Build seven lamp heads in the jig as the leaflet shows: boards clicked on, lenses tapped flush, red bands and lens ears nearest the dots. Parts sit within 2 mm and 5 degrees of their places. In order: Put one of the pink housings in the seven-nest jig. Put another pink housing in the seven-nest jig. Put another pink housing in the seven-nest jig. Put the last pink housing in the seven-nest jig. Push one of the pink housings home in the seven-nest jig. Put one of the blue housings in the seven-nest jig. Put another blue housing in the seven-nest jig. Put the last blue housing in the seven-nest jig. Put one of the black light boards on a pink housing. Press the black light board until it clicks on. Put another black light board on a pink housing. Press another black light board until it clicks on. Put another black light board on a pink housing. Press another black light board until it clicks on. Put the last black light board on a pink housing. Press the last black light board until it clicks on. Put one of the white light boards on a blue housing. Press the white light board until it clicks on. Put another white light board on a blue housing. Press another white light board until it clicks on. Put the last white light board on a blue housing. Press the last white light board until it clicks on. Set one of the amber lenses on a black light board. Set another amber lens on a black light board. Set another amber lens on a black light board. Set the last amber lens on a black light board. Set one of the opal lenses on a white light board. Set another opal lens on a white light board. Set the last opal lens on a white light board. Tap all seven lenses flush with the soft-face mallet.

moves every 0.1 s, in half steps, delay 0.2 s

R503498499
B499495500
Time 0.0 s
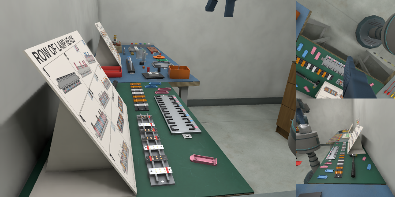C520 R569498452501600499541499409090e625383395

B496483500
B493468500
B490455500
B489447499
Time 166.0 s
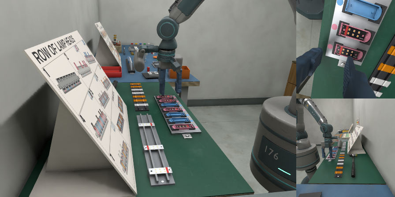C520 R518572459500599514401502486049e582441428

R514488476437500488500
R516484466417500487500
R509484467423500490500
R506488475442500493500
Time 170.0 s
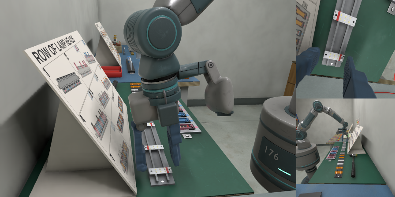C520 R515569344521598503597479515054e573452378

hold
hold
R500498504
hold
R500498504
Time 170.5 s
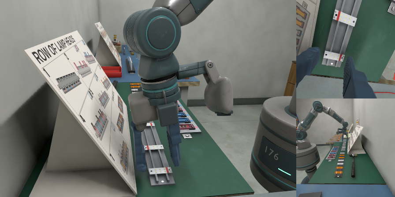C520 R515569345521598503597479515054e573453378

hold
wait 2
R502506500
R502516500
R502522500
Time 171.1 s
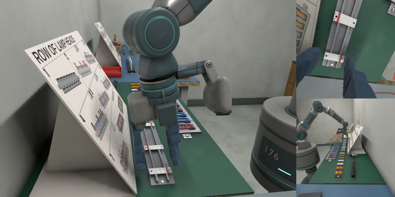C520 R515569345521598503597479515054e572453378

R502520500
R502512500
hold
hold
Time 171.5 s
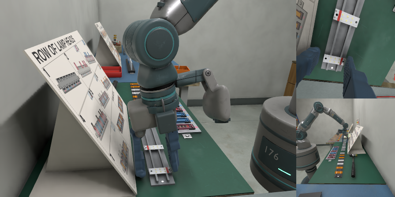C520 R515574345521598503597479515054e571454377

R502496502500500500490
hold
hold
R502498500
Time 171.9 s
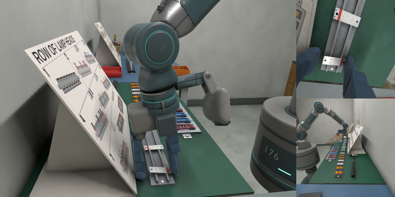C520 R515574345521598503597479515054e571455377

hold
R502492500
R502486500
R502482500
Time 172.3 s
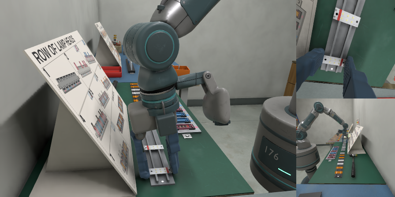C520 R515574345521598503597479515046e571454377

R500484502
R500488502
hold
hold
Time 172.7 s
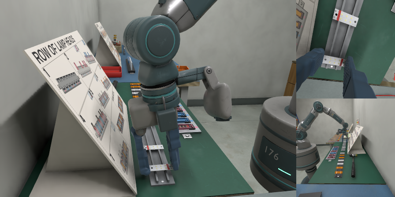C520 R515572345521598503597479515046e572453377

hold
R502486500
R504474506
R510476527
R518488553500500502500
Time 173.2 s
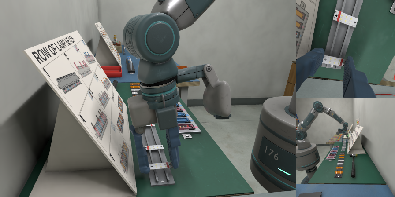C520 R515571345521598503597479515046e572453378

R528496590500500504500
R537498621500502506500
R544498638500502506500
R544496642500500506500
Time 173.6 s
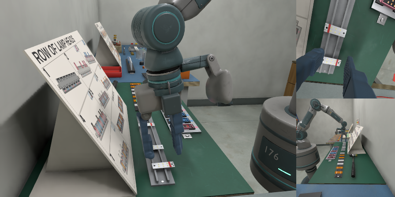C520 R518568355519598503597480515046e576447384

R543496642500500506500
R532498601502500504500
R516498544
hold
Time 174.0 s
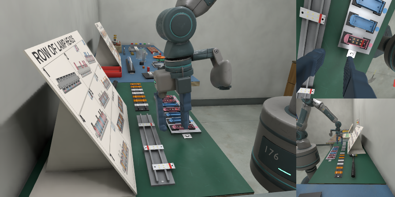C520 R527568384515599501598485514044e585438398

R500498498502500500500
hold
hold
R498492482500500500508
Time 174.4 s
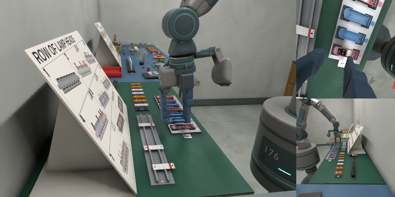C520 R528568389514599502598486514044e587437400

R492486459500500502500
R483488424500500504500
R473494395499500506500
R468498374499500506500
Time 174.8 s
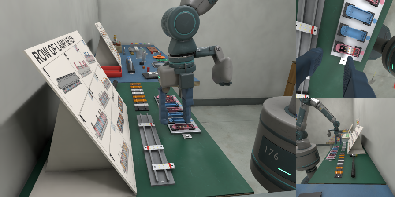C520 R527566384513599502598487514052e587438397

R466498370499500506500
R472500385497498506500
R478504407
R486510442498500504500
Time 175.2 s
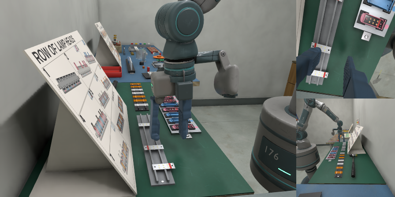C520 R521566362510599502599490514052e583441388

R493516473
R499512494
hold
hold
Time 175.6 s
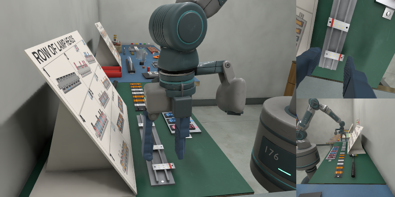C520 R517569348508600502599492514052e580446381

R502506502498500500500
R500518500
R500524500
R500520500
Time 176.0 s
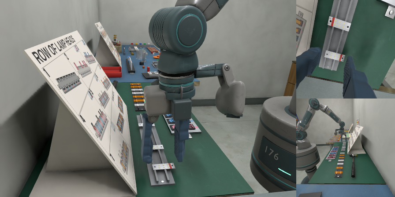C520 R517570348508600501599492515052e579446381

R498510502
R494502501500498498500
R490498499
R490498499500500496500
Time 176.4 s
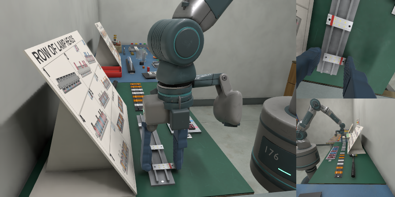C520 R517574348508600501599492515052e577448380

R492498499502500486500
R496498500503500476500
R498498500502500482500
hold
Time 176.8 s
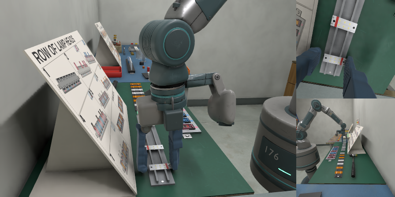C520 R515574348513599502598487515052e574451379

hold
R502498502500500500492
hold
hold
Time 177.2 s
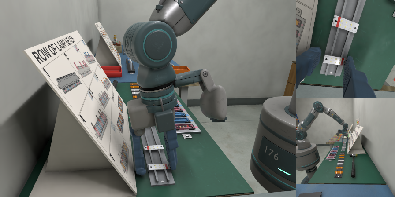C520 R514574348521598503597479515052e571454379

hold
R502496500
R502492500
R502486500
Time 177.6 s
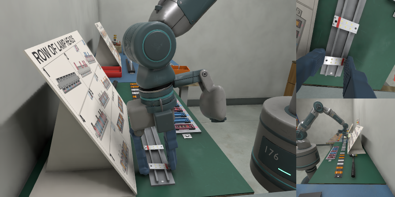C520 R514574348521598503597479515044e570454378

R502482502
R502484502
R502490500
hold
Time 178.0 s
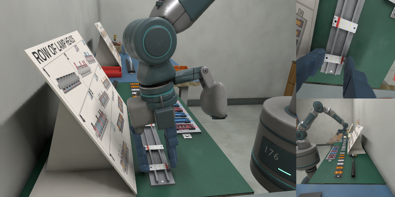C520 R514572348521598503597479515044e572453379

hold
hold
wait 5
R502486500
R502476500500500500510
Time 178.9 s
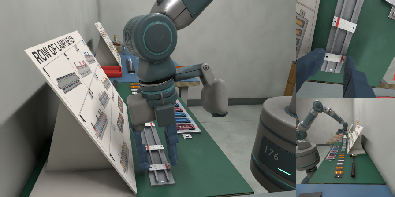C520 R514571348521598503597479515044e572453379

R504476500500498500500
R506486500500494500500
R506500500
R504508500
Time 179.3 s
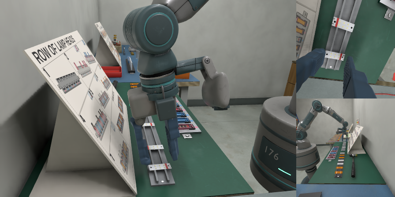C520 R515568347521598503596479516044e573452379

R502508502
hold
hold
R502498500
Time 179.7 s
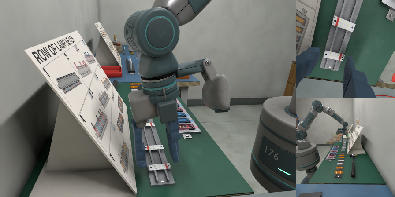C520 R515569347521598503596479517054e573452379

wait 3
R502508502
R502518502502500500500
R502522500
R500520500
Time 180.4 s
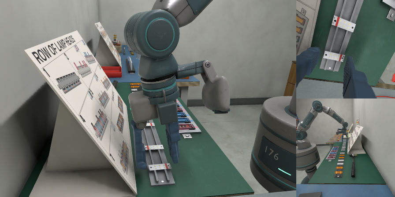C520 R515571348521598504596479517054e572453379

R502512500
hold
hold
hold
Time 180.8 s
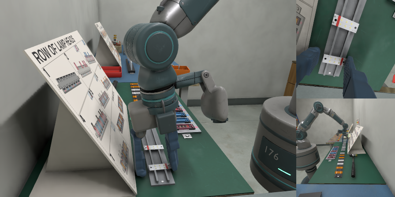C520 R515575347521598504596479517054e571454378

R500498502500500500490
hold
hold
hold
R502494500
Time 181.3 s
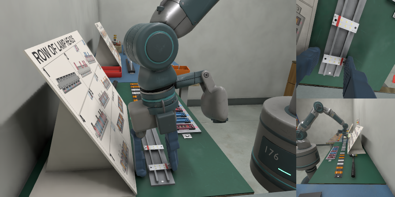C520 R515574348521598504596479517046e571454378

R502488500
R502484500
R502482500
R502486500
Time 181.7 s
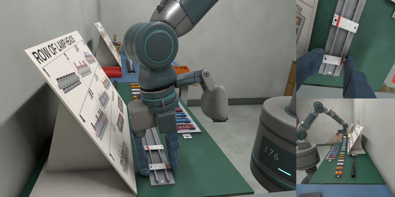C520 R515574348521598504596479517046e571454378

hold
hold
hold
R502484502
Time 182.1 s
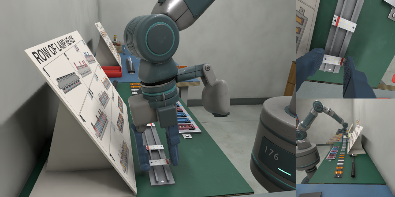C520 R515571347521598504596479517046e572453378

R503474506
R510476525
R517488550498502502500
R528494585498502504500
R537496614499502506500
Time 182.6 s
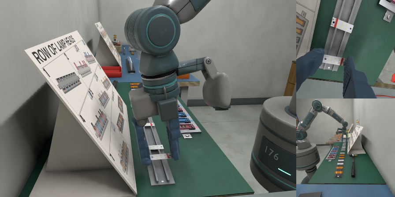C520 R516568351521598504596479517046e575449382

R542496632499502506500
R543498637499504506500
R545498637501504506500
R544498633501504506500
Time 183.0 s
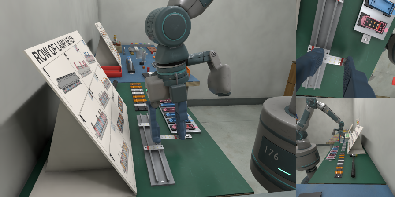C520 R522568370517598502597483516046e580442391

R538496614501502506500
R528498589
R518506550
R508514521502500500500
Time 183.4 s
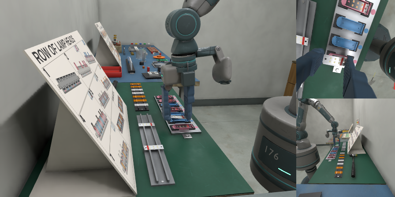C520 R531568397513599500598487514046e589436404

R504522504
R502522502
R502514500
hold
